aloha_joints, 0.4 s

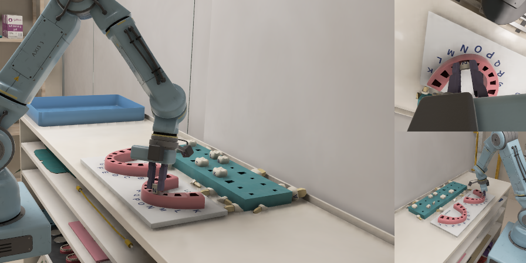R joints 0 27 -28 121 -13 46 108, 413 -194 67, -17 -17 -97, -56 82 -4, 16. Torso joints 494. Base. Camera -87 -1200 471, 50 84 -23, 87 -50 6
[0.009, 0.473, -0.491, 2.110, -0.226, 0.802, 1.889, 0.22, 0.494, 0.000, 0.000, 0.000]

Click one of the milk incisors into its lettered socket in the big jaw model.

[0.020, 0.497, -0.483, 2.116, -0.206, 0.769, 1.890, 0.00, 0.494, 0.000, 0.000, 0.000]
